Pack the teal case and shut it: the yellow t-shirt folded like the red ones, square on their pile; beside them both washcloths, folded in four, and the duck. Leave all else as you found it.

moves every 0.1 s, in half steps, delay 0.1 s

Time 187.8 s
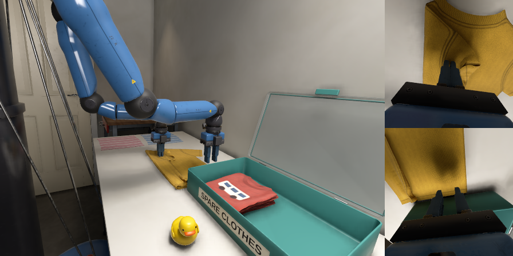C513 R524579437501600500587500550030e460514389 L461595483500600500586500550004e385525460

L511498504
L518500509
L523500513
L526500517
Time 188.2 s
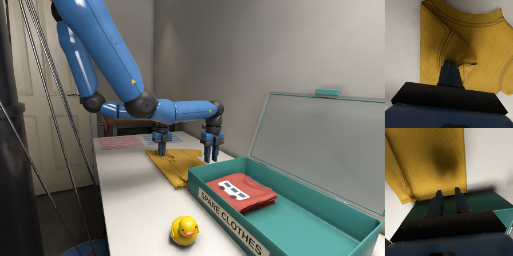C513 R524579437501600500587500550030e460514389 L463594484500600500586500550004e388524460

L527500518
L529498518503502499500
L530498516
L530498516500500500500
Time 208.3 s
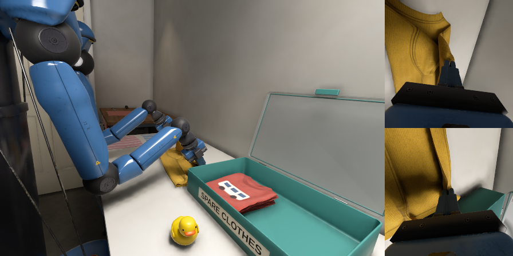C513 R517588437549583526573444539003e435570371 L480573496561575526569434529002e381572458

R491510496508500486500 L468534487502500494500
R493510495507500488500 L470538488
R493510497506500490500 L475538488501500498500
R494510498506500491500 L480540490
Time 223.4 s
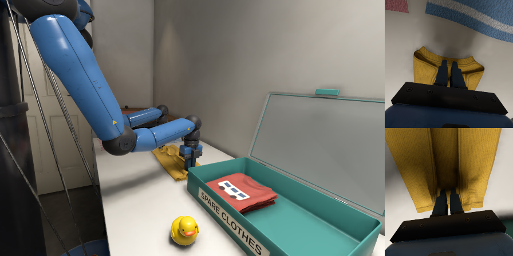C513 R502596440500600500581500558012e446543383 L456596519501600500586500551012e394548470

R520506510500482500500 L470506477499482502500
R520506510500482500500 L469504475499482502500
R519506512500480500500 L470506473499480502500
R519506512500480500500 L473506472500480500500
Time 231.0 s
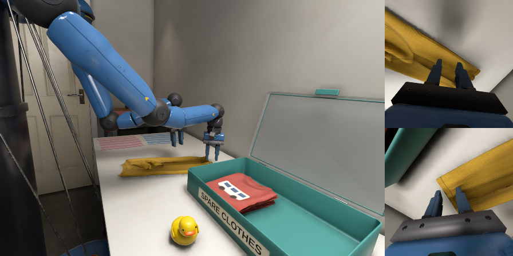C513 R528585455500600500400500501034e469522401 L486576476509599505579490561034e405546460

R501502492500480500500 L576514524500528506500
R500504494500480500500 L581520518497530507500
R502504494500480500500 L583526514497528507500
R503502493500482500500 L580530511498526506500
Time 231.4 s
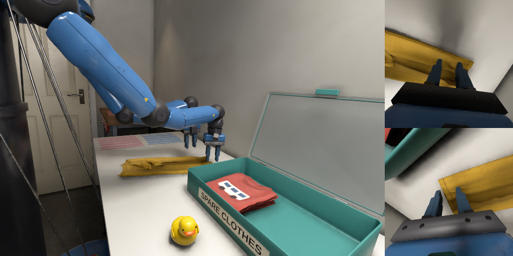C513 R528585453500600500401500486034e468523400 L504580481504600502591496541034e422538465

R502502494501484498500 L571528507499522504500
R500502496501488498500 L552520504499516504500
R499500497500492500500 L536512502499510502500
L519506501500506500500
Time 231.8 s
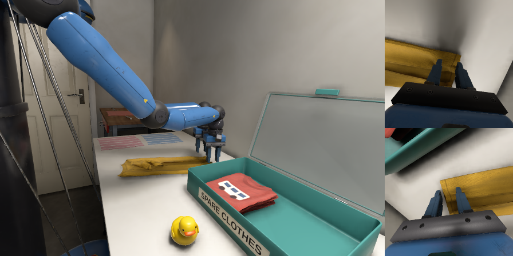C513 R528586452500600500403500475034e468524400 L518585483500600500596500527034e438525468

hold
hold
hold
R499504497 L501504498
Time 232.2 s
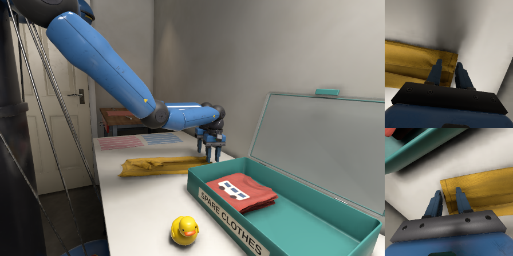C513 R528586452500600500403500474034e468524400 L519586483500600500597500526034e441522468

R497510497 L499510497
R497516497 L499514497
R497518497 L499518497
R497518497 L500518496
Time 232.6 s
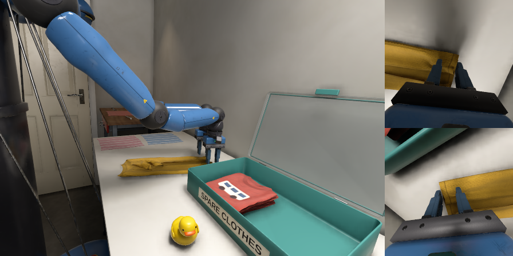C513 R528588452500600500403500474034e468524399 L519588483500600500597500526034e441523468

R495518496 L498518495
R495518496 L498518495
R495518496 L499518497
R497516497 L499514497
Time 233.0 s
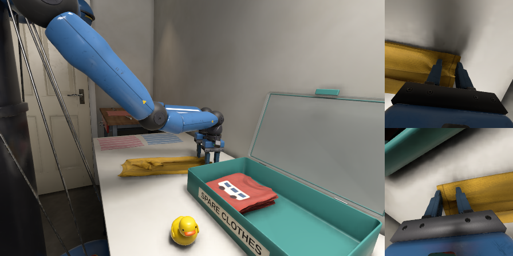C513 R527593451500600500403500474034e467525399 L519593482500600500597500526034e441522467

R499512497 L499510497
L499506497
hold
hold
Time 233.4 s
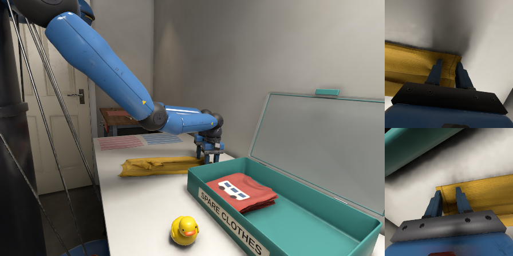C513 R527595450500600500403500474034e467525398 L519595481500600500597500526034e441522467

R498500499 L500500500
R498502499 L500502500
R500506500 L500502500
R500508500 L500502500
R500506500 L500504500
R500508500
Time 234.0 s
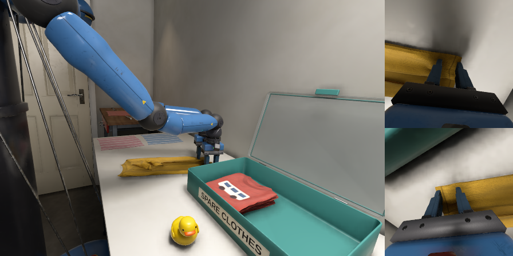C513 R527596450500600500403500474034e467525398 L519595481500600500597500526034e441522467

hold
L500504500
hold
hold
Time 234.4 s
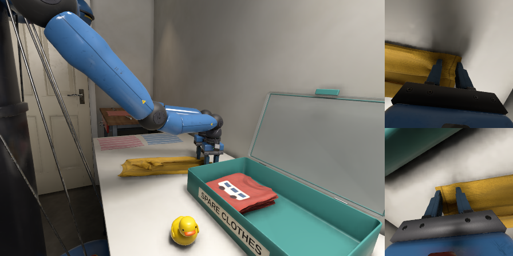C513 R527596451501600500403501474034e467525399 L519595481500600500597500526034e441522467

L500504500500500500500
R498508499 L500506500
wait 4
R500508500499500502497 L500504500500500500497
hold
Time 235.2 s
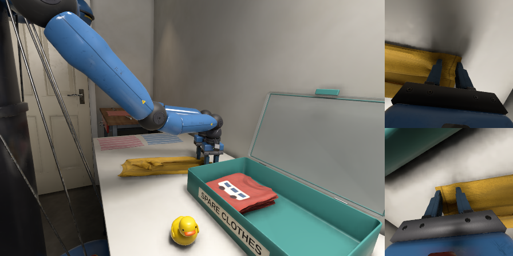C513 R527596451501600500403501474034e467525399 L519595481501600500597499526034e441522467

L500506500
L500506500499500502508
R498510499500500500497
hold
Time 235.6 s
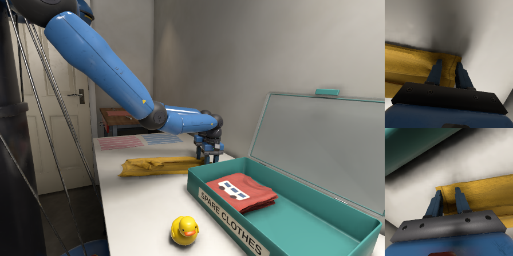C513 R527596451500600500403500474029e468525399 L519595481501600500597499526034e441522467

R499508497499500502497 L500504500
L500506500500500500497
R498508499499500502497
hold
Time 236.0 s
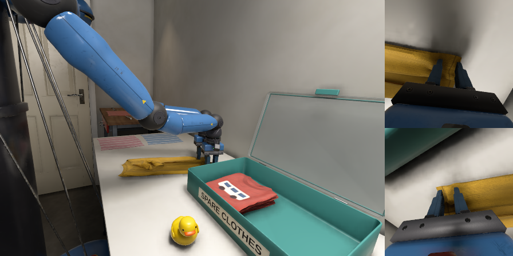C513 R527596451500600500403500474024e467525399 L519595481501600500597499526032e441522467

R499508497500500500497
hold
R500508500499500502497 L500504500499500502497
hold
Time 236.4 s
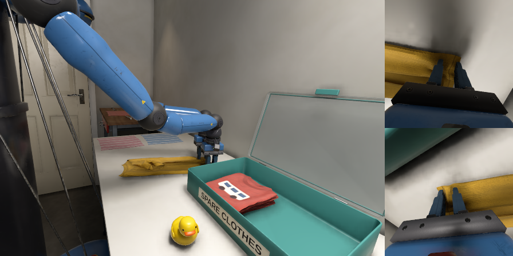C513 R527596451501600500403501474019e467525398 L519595481501600500597499526027e441522467

R499510497499500502497 L499506502500500500497
R499508497
R499508497498500499497 L498506499499500502497
hold
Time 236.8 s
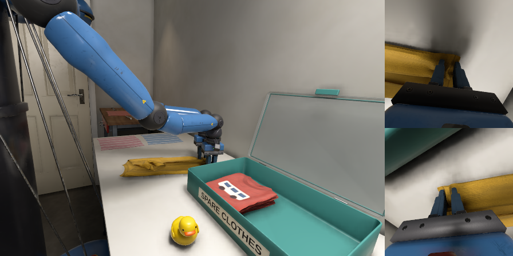C513 R527596451500600500403500474014e468525399 L519595481501600500597499526022e441522467

R500508500500500500497 L500508500502500501497
hold
R498508499499500502497 L498506499499500502497
hold
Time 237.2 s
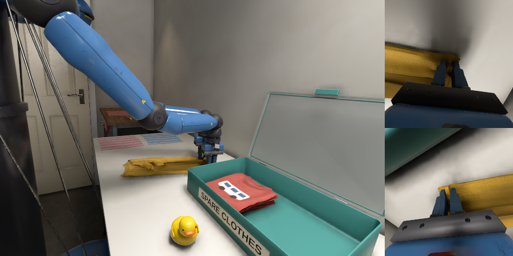C513 R527596451501600500403501474010e467525399 L519595481501600500597499526017e441522467

L499508502500500500497
hold
L499506502499500502497
R501506498
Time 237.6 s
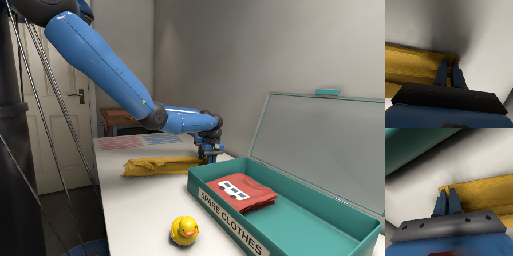C513 R527596451500600500403500475010e467525399 L519596481501600500597499526012e441522467

R501508498 L500508500500500500497
R500508500500500500497
R498508499500500500508 L497506501502500501497
hold
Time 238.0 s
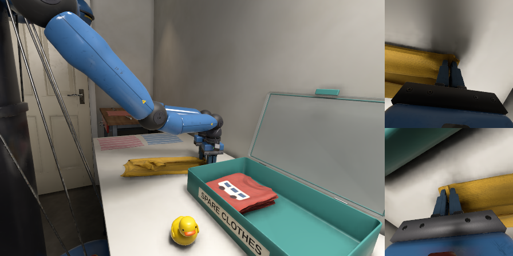C513 R527596451500600500403500474010e467525399 L519596481501600500597499526005e441522468

L500508500
hold
R500508500499500502497
R500508500499500502497
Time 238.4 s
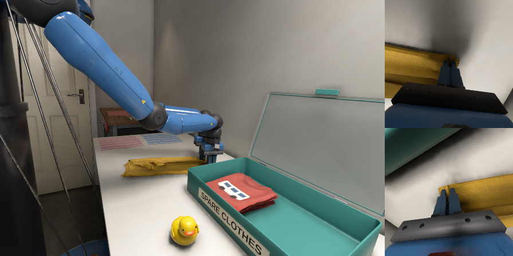C513 R527596451500600500403500474009e467525399 L519596481501600500597499526005e441522467

hold
hold
hold
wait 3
R498500499500500500500 L498500499499500502490
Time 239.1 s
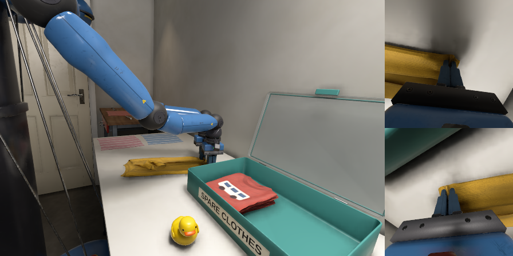C513 R527596451500600500403500474007e468525399 L519596481501600500597499526005e441522467

R494492498501498498500 L494490500500500500500
R493478497500498494500 L492476499500500496500
R489464496501500492500 L488464497500500494500
R483454495502500490500 L484454496504500491500
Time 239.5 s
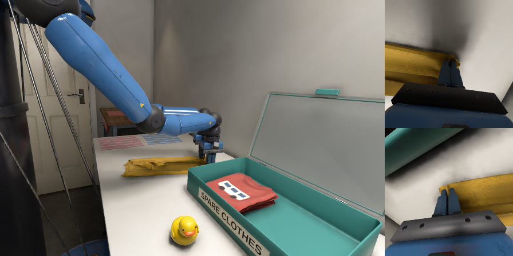C513 R526592450503600501404503474007e465528397 L518592481503600500597497526004e438525467

R480452496503500488500 L481452494504500489500
R478454495505500487500 L479454494503500488500
R479456494503500486500 L479456494503500486500
R477456493503500486500 L476458495504500484500
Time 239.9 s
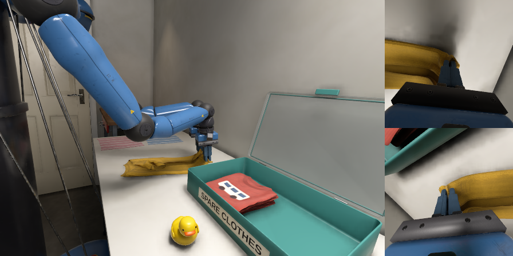C513 R521582449512599503404513474007e458534393 L513582480512599503596488526004e430533465

R473456493503500486500 L473458493504500484500
R471460492504500484500 L469458492503500486500
R469462492504500484500 L469460492503500486500
R469464492503500486500 L469464492504500484500
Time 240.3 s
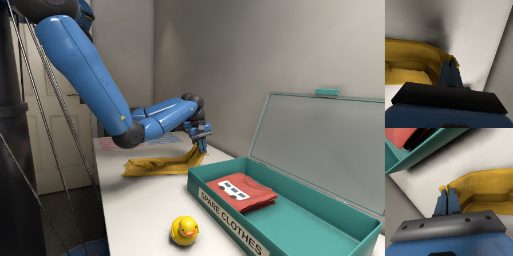C513 R515573448524597506406525475007e450539389 L507572478523597506594476525004e420539463

R466464493503500486500 L467466491504500484500
R464466492503500486500 L464468492505500487500
R463470490503500486500 L464470492505500487500
R463472490503500486500 L463472490503500486500
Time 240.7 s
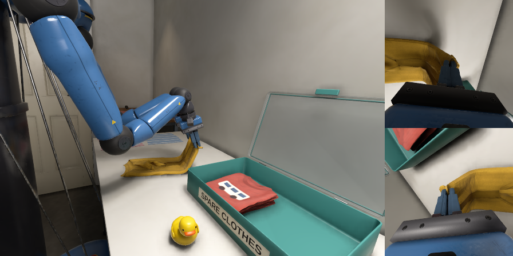C513 R508565446534594509410535475007e443543385 L500565477534594509591465524004e410544461

R461474491503500488500 L461474489503500488500
R463478491503500488500 L463478491502500490500
R467484491502500490500 L467482491502500490500
R474488494502500494500 L475488492503500493500
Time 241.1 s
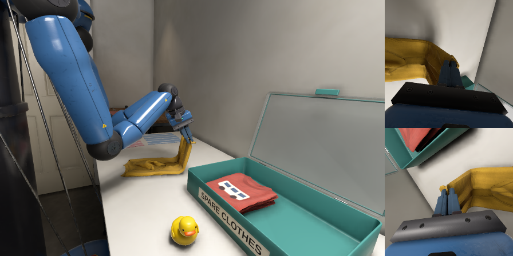C513 R499560444543590511414544476007e436546380 L491559475542590511587457524004e400547459

R483492495501500496500 L483492495501500496500
L492496499501500498500
R498500499
hold
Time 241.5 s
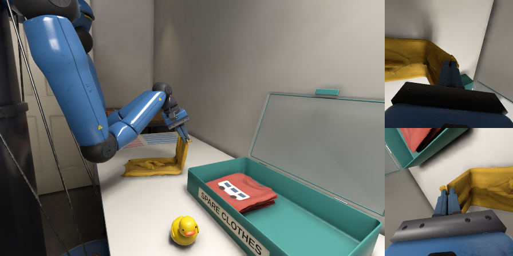C513 R496558443545588512415547477007e433547378 L488558474545589512586454523004e395549458

L500500500
hold
R500498500
B499500500
B490502500
B475504500
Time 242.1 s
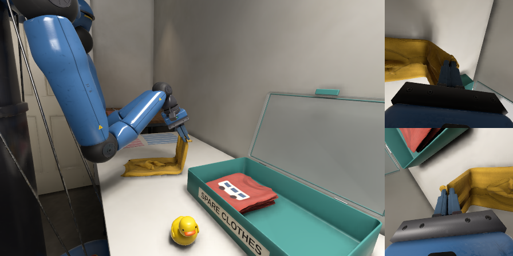C513 R496558443545589512415546477007e433547378 L488558474545589512586454523004e395549458

B462506500
B456507500
B459507501
B472505501
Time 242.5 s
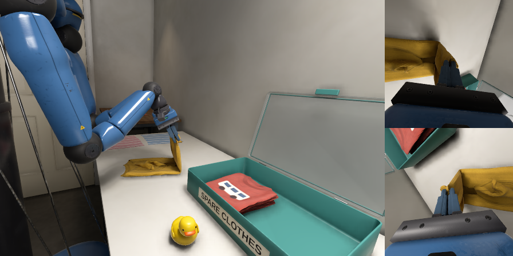C513 R483558439545589512414546477007e419547374 L474558470544589512586454523004e381549454

B490502500
hold
hold
hold
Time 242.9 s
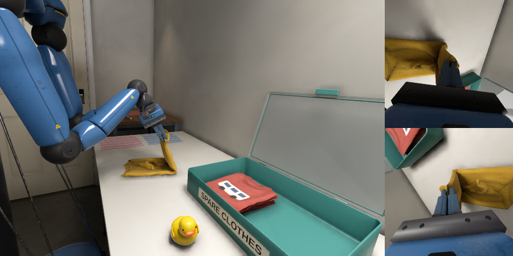C513 R474558437545588512415547477007e411547372 L466557468545588512585453523004e373549453

hold
hold
hold
hold
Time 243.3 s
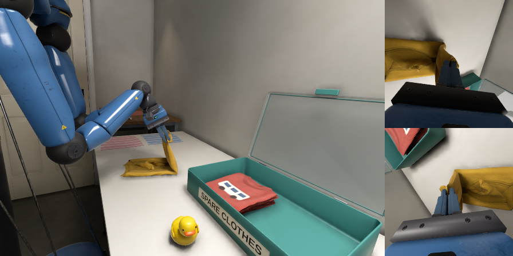C513 R475558437545588512415547477007e412547373 L467558468545589512586454523004e374549453

hold
hold
hold
hold
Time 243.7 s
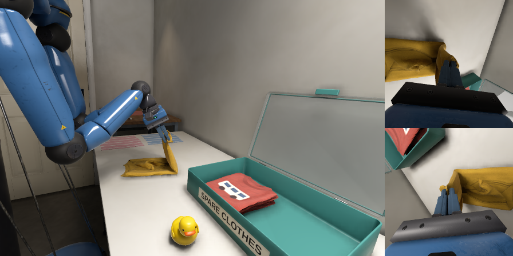C513 R475558438545589512415546477007e412547373 L467558469544589512586454523004e374549453

hold
hold
R500500500501500498500 L500500500501500498500
R494498498503500493500 L493498497503500493500
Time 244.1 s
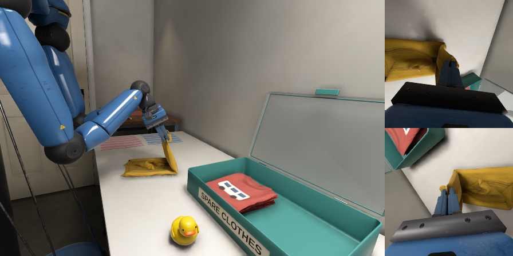C513 R475558437545589512415547477007e412547373 L467558468545589512586454523004e374549453

R484496496505500487500 L485496494503500486500
R473500493503500488500 L475500492503500488500
R467506491 L467508491
R464514492 L464516492
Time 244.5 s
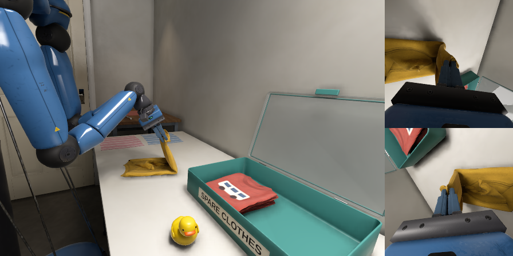C513 R472558437551585514418553478007e408549368 L464558467551585513582448522004e366550452

R464522492 L464520492
R465524490 L465522490
R463524490 L465524490
R465526490 L465526490
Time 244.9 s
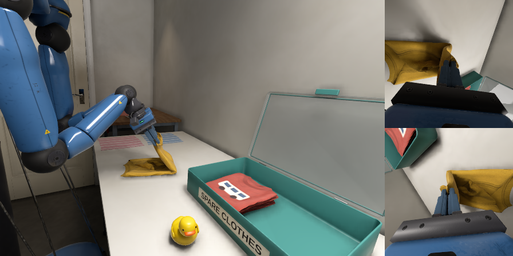C513 R464562435551585514418553478007e404550363 L456562466551585514582447522004e356551450

R467528491 L467530491
R469532492 L469532492
R471534492 L471532492
R473534493 L473534493
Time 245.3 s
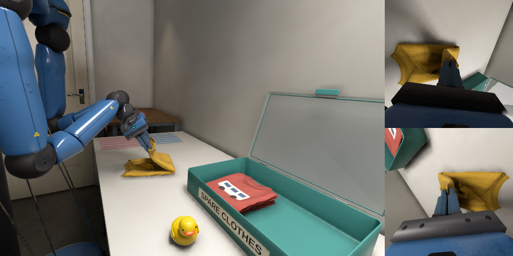C513 R457568433552585514418553478007e400550356 L449568464551585514582447522004e345550450

R473536493 L473536493
R476538495 L474538494
R477540493 L476540495
R479540494 L481540494
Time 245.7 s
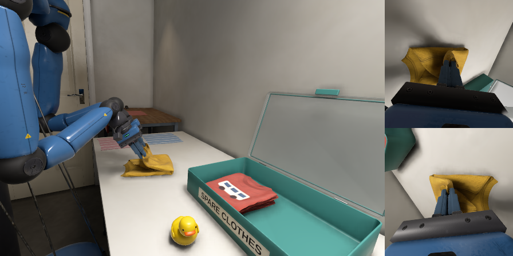C513 R451577431552585513418553478007e398551350 L443576462551585514582447522004e336549449

R483540495 L483538495
R486536497 L484538496
R488534497 L488534497
R490526498502500501500 L490526498
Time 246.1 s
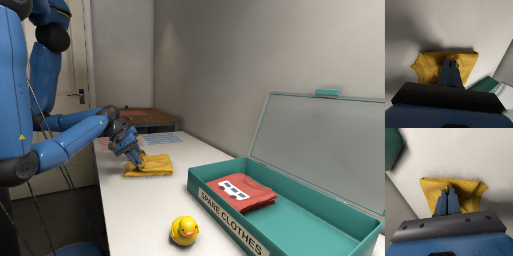C513 R447585430552585514418553478007e397550346 L439585461551585514582447522004e330547449

R494518498 L494518498
R498508499
hold
L500500500
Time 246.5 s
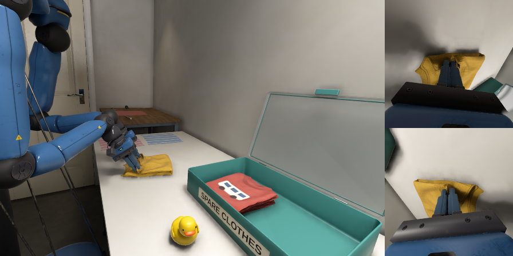C513 R446590430551585514418553478007e397550345 L437590461551585514582447522004e328546449

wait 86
R500500500500500500514 L500498500500500500516
hold
L500500500
hold
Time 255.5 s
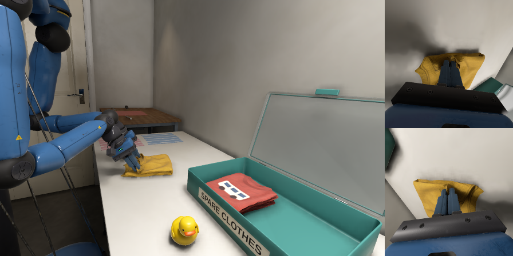C513 R446590430551585514418553478007e397550345 L437590461551585514582447522010e328546449

hold
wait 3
R498500499
R496500499499500502500 L496500499499500502500
R492500499498500506500 L492500499500500504500
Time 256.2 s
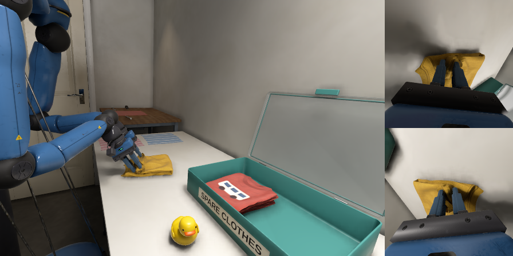C513 R445590430551585514418553478021e397550345 L437590461551585514582447522020e328546449

R488498497496500509500 L488498497499500508500
R484498496496500511500 L484498496497500512500
R483500495495500513500 L483500495497500514500
R480500496497500514500 L481500494496500516500
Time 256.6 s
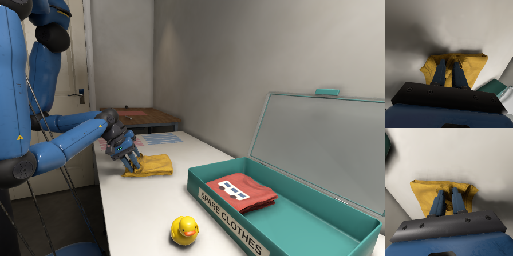C513 R443590429546588512415547477021e397550345 L435589460546588513585452523020e328547449

R480498496496500516500 L481500494496500516500
R481500494496500516500 L481500494495500513500
R481500494496500516500 L480500496495500513500
R481500494496500516500 L480500496496500516500
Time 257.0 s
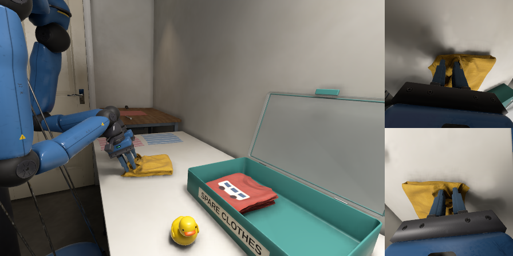C513 R439590428536593509410537476021e397550347 L431590459536593510590463524020e330547449

R482502497497500514500 L481502494496500516500
R482502497497500514500 L483502495496500516500
R483502495497500514500 L483502495497500514500
R484502496495500513500 L484502496497500514500
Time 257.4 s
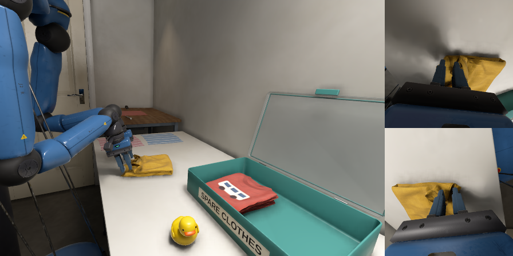C513 R434590427525597507407526475021e398550348 L426590458525597507593474525020e333548449

R486500497496500511500 L488502497498500510500
R490500498499500508500 L492500499499500508500
hold
hold
